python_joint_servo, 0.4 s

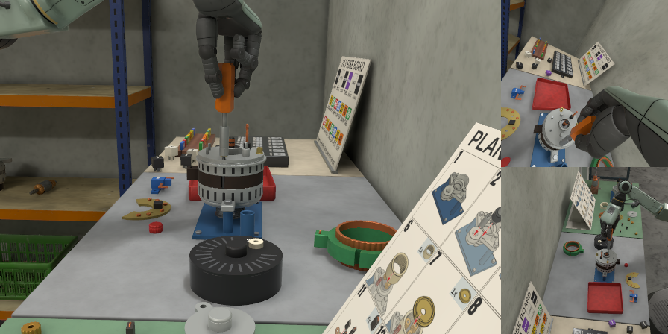R joints 37 20 98 34 -99 -55, 570 -221 258, 0 0 -100, 87 48 0, 20, tips 19 38 148, 31 76 150, 8 76 150, -13 51 67. Torso joints 817. Base. Camera 238 -950 323, 45 86 -25, 89 -46 2
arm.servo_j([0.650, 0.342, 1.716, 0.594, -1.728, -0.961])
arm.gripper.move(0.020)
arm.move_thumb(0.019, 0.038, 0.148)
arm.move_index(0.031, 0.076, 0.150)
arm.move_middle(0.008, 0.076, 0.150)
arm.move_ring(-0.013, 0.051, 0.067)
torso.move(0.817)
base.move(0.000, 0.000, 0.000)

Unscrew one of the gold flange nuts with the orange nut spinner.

arm.servo_j([0.628, 0.336, 1.774, 0.544, -1.704, -0.823])
arm.gripper.move(0.004)
arm.move_thumb(0.020, 0.060, 0.141)
arm.move_index(0.030, 0.066, 0.147)
arm.move_middle(0.007, 0.064, 0.145)
